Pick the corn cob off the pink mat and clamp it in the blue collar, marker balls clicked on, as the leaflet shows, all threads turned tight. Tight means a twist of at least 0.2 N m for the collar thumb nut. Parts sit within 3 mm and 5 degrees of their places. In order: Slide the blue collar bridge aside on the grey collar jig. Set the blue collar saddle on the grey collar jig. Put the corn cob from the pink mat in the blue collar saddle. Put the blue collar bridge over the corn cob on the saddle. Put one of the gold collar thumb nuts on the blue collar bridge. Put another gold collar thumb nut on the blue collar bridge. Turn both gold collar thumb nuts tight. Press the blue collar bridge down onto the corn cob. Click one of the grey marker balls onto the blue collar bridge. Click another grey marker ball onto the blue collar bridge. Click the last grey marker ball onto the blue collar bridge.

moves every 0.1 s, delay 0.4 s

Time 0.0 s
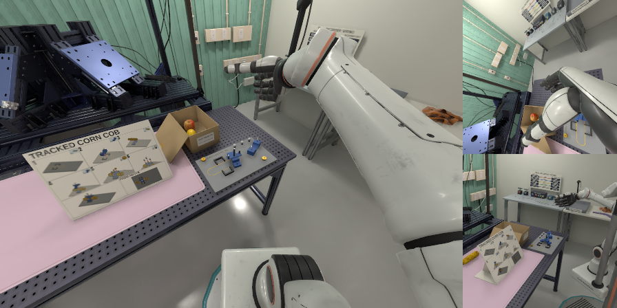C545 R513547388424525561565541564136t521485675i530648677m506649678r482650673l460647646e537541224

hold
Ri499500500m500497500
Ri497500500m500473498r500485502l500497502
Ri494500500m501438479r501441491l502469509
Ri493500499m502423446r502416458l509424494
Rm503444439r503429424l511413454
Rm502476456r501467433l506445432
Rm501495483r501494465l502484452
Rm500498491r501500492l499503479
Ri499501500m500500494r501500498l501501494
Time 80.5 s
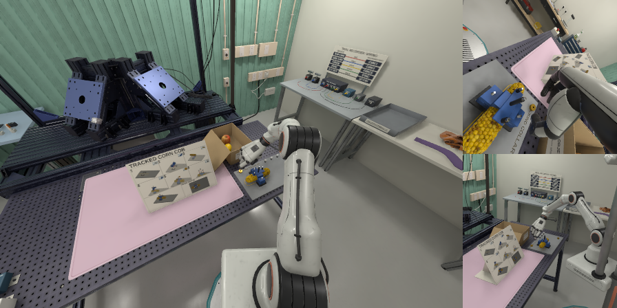C545 R525692412482596520416495446032t522528663i523601658m509562605r486557594l470555584e549576334

R493513502505499503500i501497485r500500501
R496509501t500505499i499501506m500500499r500500498l501500499
R499505500t501512496i500491506m500499495r500500496l501500496
Rt502516495i501486504r500500496
R501500499t500494502i501502492m500500502r500500502l500500501
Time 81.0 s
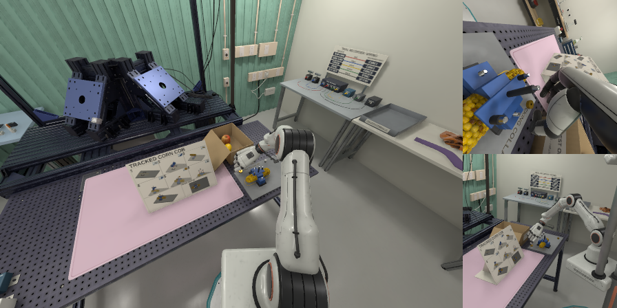C545 R515702416471590533419495442026t524535655i523602661m509562605r486557594l470555585e548580337

Ri500509493l500500503
Ri500510493
Ri500501497
R500500499t500499500
R500502499
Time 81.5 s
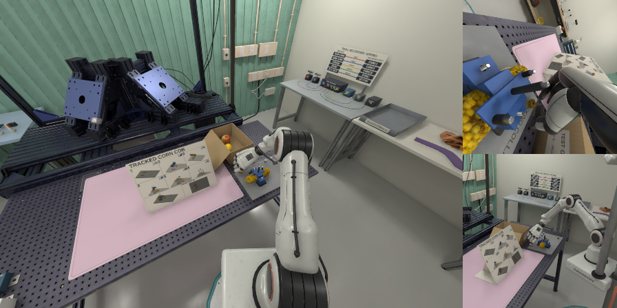C545 R515704416470589534419495442014t524542653i523595661m509561603r486557592l470555583e548582337

R500505499
R500508499500500499500
R500509499
R500509499
R501507499
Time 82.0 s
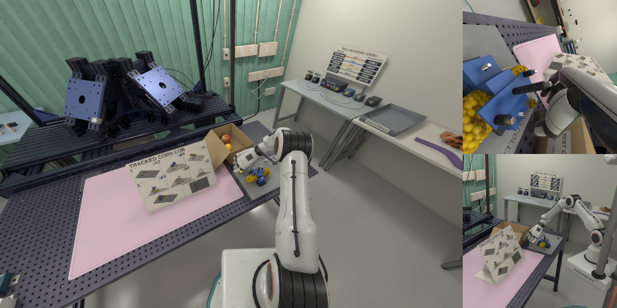C545 R515705416470589534419495442026t524534655i523600657m509562605r486557594l470556585e548582338

R501505499
R500502499
hold
hold
Rt501502500i500497499
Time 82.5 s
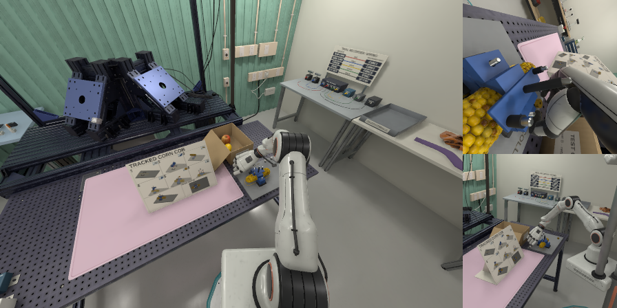C545 R515710416471589534419496442025t523534655i523600657m509562605r486557594l470556585e548585339

Rt501505500i501494499
hold
Ri500495500
Rt501502501i500496501
Ri500496501
Rt501502501i501495500
Rt501503501i501494500
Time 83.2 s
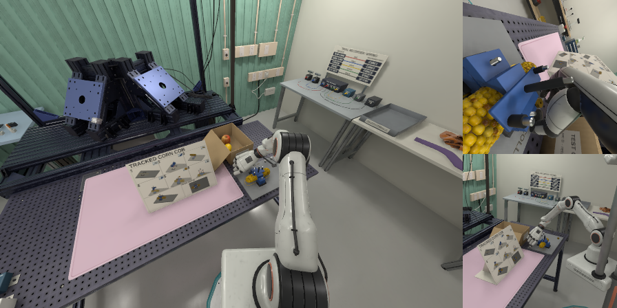C545 R515710417471589534419496442019t523538654i524595656m509562605r486557594l470556585e548586339

Rt501503500
Rt501503500i500495500
Rt501503500i501495500
Rt501499500i500498500
Rt500501500i500498499m500500499r500500499l500500499
